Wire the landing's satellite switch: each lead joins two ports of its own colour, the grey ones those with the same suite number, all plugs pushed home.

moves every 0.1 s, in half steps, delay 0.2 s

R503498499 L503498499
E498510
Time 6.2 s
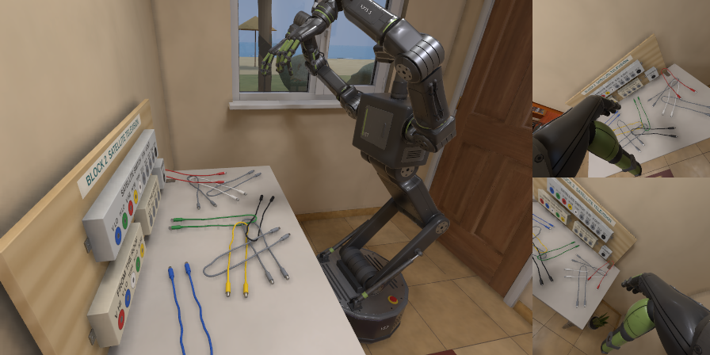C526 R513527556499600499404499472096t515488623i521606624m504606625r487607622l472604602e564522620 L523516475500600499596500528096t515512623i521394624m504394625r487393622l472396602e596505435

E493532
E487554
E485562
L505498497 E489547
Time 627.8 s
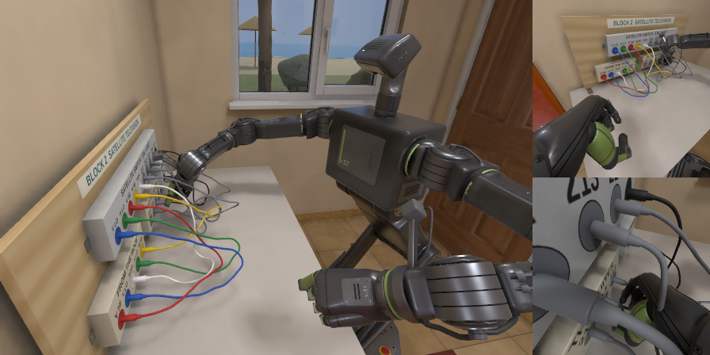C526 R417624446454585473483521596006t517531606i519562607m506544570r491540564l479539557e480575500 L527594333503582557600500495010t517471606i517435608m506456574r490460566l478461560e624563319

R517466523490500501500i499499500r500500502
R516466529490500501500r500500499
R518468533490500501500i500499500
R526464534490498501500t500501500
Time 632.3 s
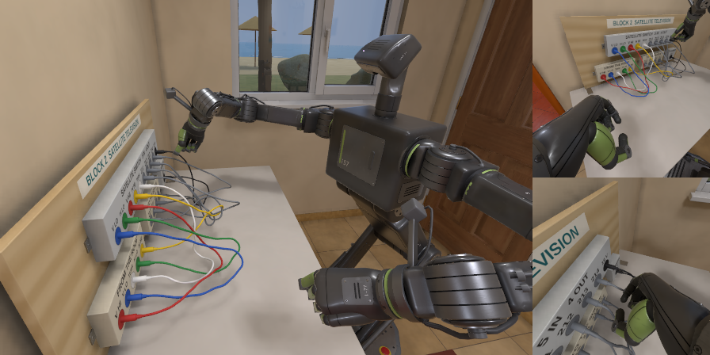C526 R425582452454584471480523595004t518533606i518561607m506543574r490540566l479539559e481556507 L528594334503582557600500495010t517471606i517435608m506456574r490460566l478461560e624563319

R470512492502500500500
R484508497
hold
hold
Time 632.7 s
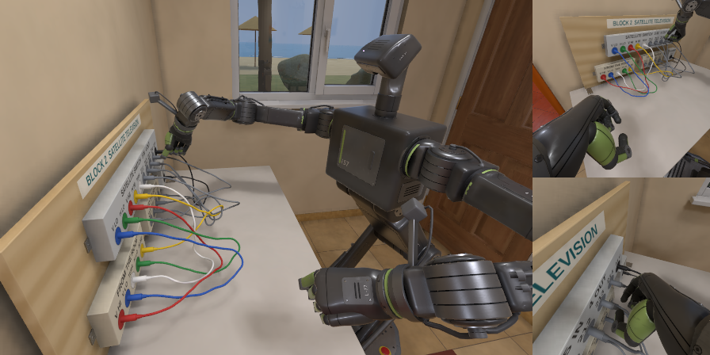C526 R417584450455585473481521596005t518532607i518562608m506543574r490540566l479539560e480557502 L528594334503582557600500495010t517471606i517435608m506456574r490460566l478461560e624563319

hold
hold
R500498502
R500502502
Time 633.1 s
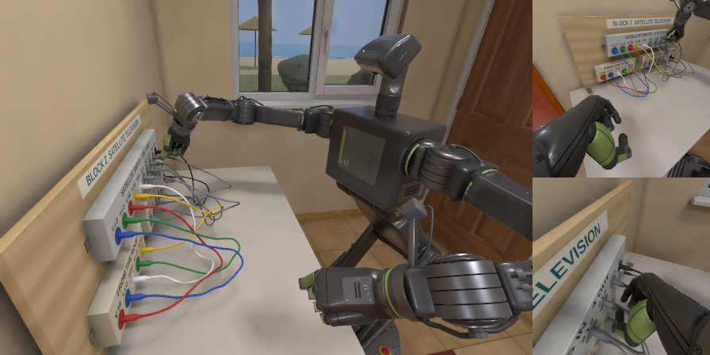C526 R417584450454585473481521596006t518532607i518562608m506543574r490540566l479539560e480557502 L528594334503582557600500495010t517471606i517435608m506456574r490460566l478461560e625563319

R498510504504500500500
R498516504506502500500
R498516502
R500514502
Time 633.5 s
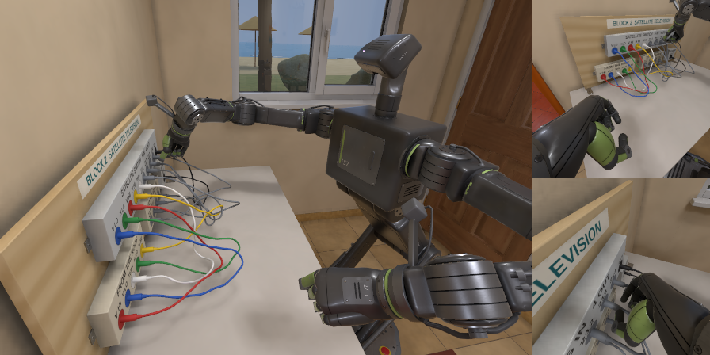C526 R416587450454585475482518597006t518532607i518562608m506543574r490540566l479539560e480558501 L528594334503582557600500495010t517471606i517435608m506456574r490460566l478461560e624563319

R500514504
R500510504
Re500498500
hold
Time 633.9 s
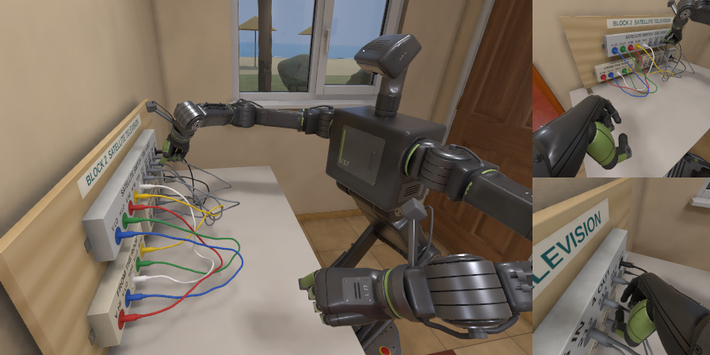C526 R416590450454585476482518597006t518532607i518562608m506543574r490540566l479539560e480560501 L528594334503582557600500495010t517471606i517435608m506456574r490460566l478461560e624563319

R502498502
Rt500505500i501495500
hold
hold
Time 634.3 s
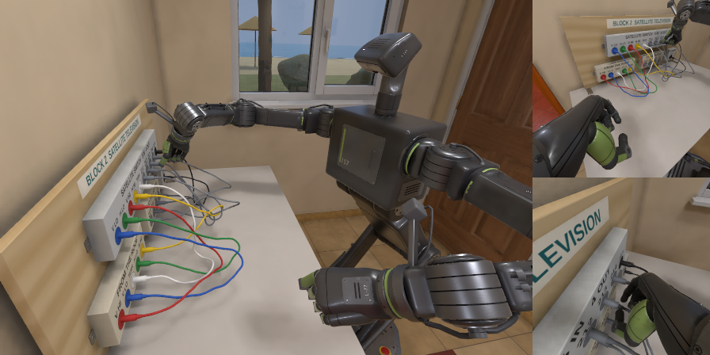C526 R416590450454585475482518597004t518533607i518561608m506543574r490540566l479539560e480559501 L528594334503582557600500495010t517471606i517435608m506456574r490460566l478461560e625562319

Rt500498499i500495500
Rt500497499i500495500
Ri499500500
Rt500503499i500498498m500500499r500500499l500500499
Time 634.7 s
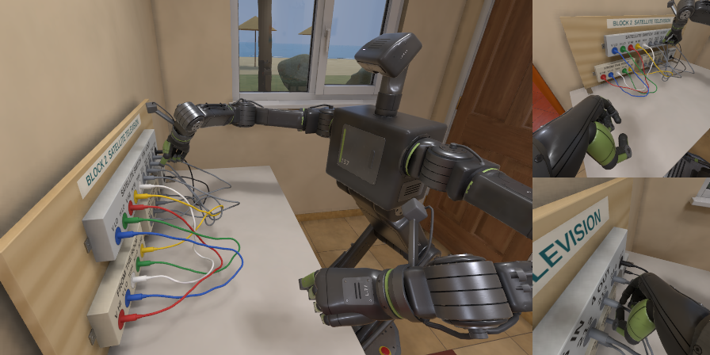C526 R416590450454585476482518597001t518534606i519555608m507543574r490540566l479539560e480559501 L528594334503582557600500495010t517471606i517435608m506456574r490460566l478461560e625562319

Rt500508497i501495496m500500497r500500497l500500497
Rt501512495i502490494l501500497
Rm500500497r500500497
Rt501506497i501494497m500500497r500500497l501501497
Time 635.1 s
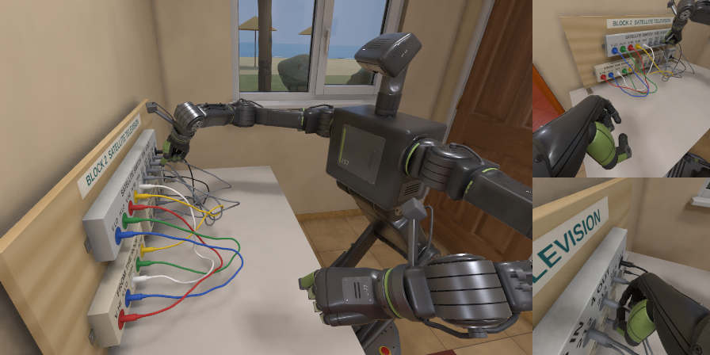C526 R416590450454585475482518597000t517536605i519554607m507544572r490540564l479539557e480559501 L528594334503582557600500495010t517471606i517435608m506456574r490460566l478461560e625562319

Rt501504498i501496498m500500497
Rm500500497r500500497
R498498502m500500497r500500497l500500498
R496498502i501495498m500500497l500500498
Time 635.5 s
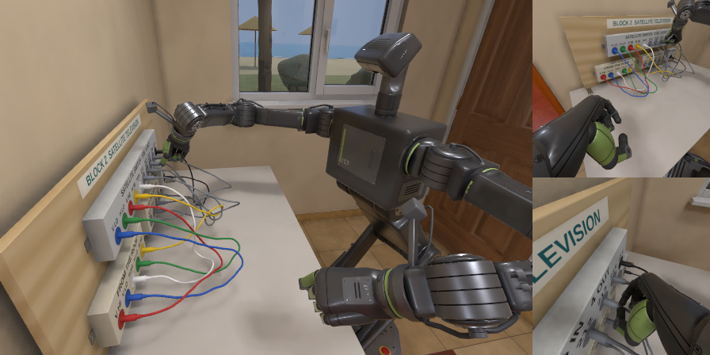C526 R416590450454585475482518597000t518536606i519554607m507544569r490540561l479540555e480559501 L528594334503582557600500495010t517471606i517435608m506456574r490460566l478461560e624562319

R494498500t501506497i501494497m500500497r500501497l500500498
R490496497t501507497i501493497m500500497l500501498
R486496497500500502500t501508496i501492496
R486496497t501509495i502491495m500501498r500501499
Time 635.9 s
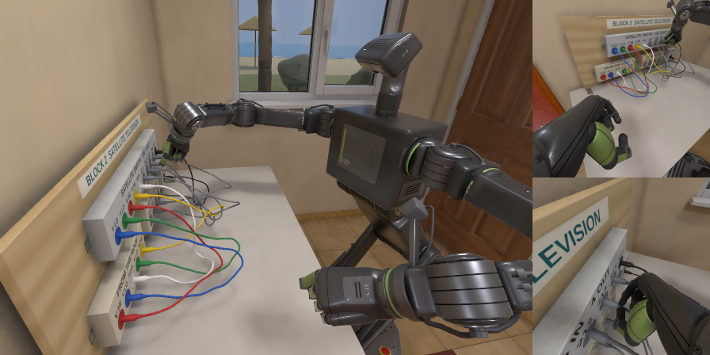C526 R416590450454586476482518597000t517536606i519555607m507544565r490541558l479540552e480559500 L528594334503582557600500495010t517471606i517435608m506456574r490460566l478461560e624562319

R484498497t501510495i502490494l500501499
R482498495r500501499
Rt501510495i501489494r499501499
Rr499501499
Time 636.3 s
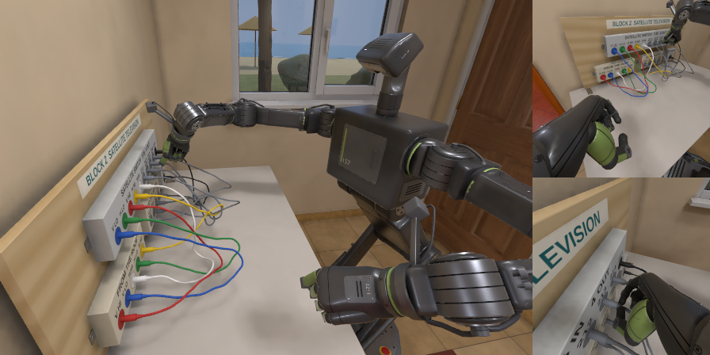C526 R416590450454586476483518597000t518537606i521555608m507545563r490542557l478542551e480559500 L529594334503582557600500495010t517471606i517435608m506456574r490460566l478461560e624562319

hold
hold
R492500500500500500500t502509495r500501500
R498500504t501505497i501494497m500500502r500500502l500499501
R500500504t501498500i500503499m500499507r500498506l501498505
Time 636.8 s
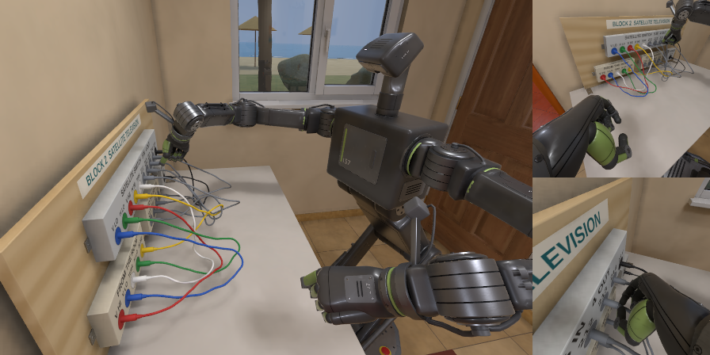C526 R416589450453585476483518597000t517537606i519555607m507545563r490542556l478542551e480559500 L529594334503582557600500495010t517471606i517435608m506456574r490460566l478461560e624562319

R502496504t501493500i499509500r500498505l500499506
R512480507500494500500t501491502i499510501r500498507l501498507
R527460510498486502500i499509501m500500502
R551454515498478506500t500497501i500503501m499500505r500500504e509484555
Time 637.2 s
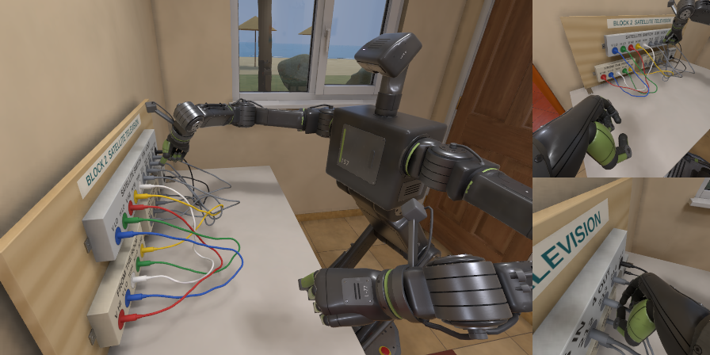C526 R416589450454585476482517597003t518534605i518560607m507544569r490541561l478540556e480558502 L528594333503582557600500495010t517471606i517435608m506456574r490460566l478461560e624562319

R569458520497472510500e514488571
R573470520495462512500i500499500e521498585
R567480520495452510500m500500501
R553492517500446506500
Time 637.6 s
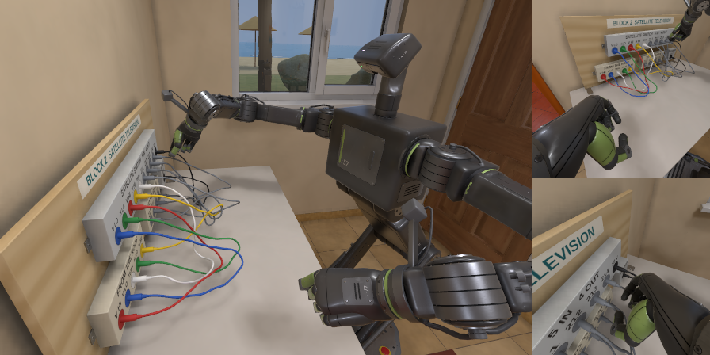C526 R428580452454582466464517592010t518529607i518566608m506543574r490540566l479539559e483556517 L528594334503582557600500495010t517471606i517435608m506456574r490460566l478461560e625563319

R539500514502444502500
R531504512502444502500
R527506512502444502500
R525508513502444502500
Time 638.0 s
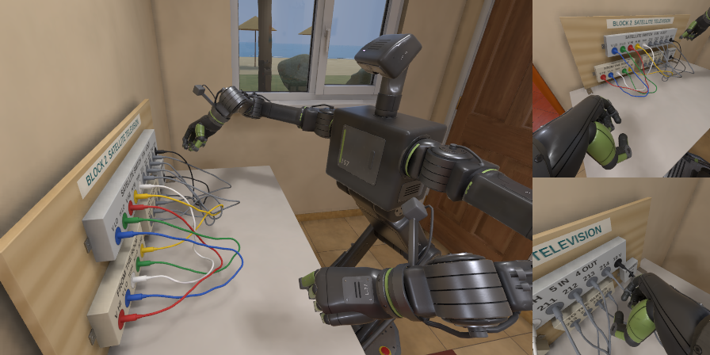C526 R439579455467580450429515569010t518529607i518565608m506543574r490540566l479539559e490559534 L528594334503582557600500495010t517471606i517435608m506456574r490460566l478461560e624563319

R525510513502446504500
R523512511502446504500
R521512511500444504500
R519514513500444504500
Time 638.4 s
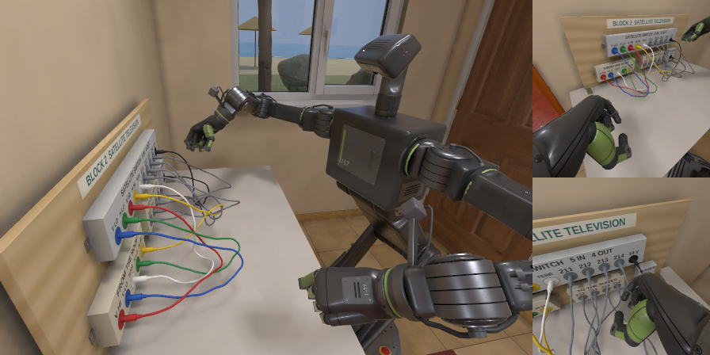C526 R445581457488581442407511535010t518529607i518565608m506543574r490540566l479539559e500562547 L528594334503582557600500495010t517471606i517435608m506456574r490460566l478461560e624563319

R519514513500444504500
R519516513500444504500
R519516513500446506500
R517516513498444506500
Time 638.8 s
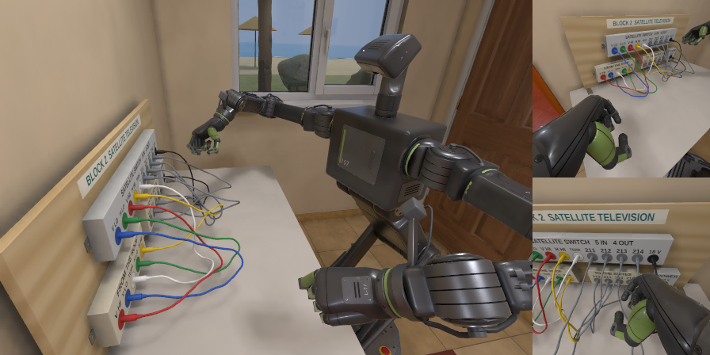C526 R450585459511581442401508493010t518529607i518565608m506543574r490540566l479539559e507563555 L528594334503582557600500495010t517471606i517435608m506456574r490460566l478461560e624563319

R517518513498444506500
R519520513498444506500
R519518511498444504500e488500493
R518516509498446504500
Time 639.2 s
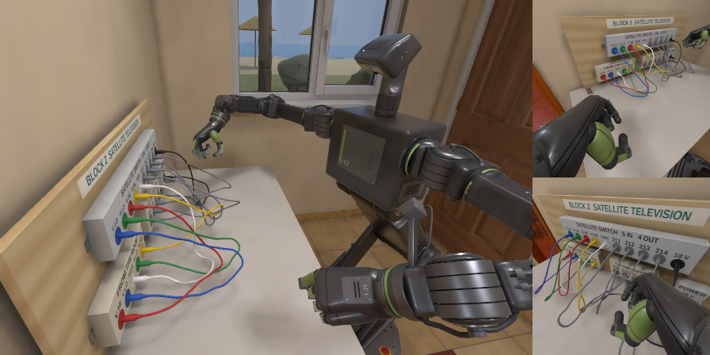C526 R455590463533581452415503448010t518529607i518565608m506543574r490540566l479539559e509564556 L528594334503582557600500495010t517471606i517435608m506456574r490460566l478461560e624563319

R516514509498450506500
R516514509498458504500
R514510507498468502500
R508504504498482502500
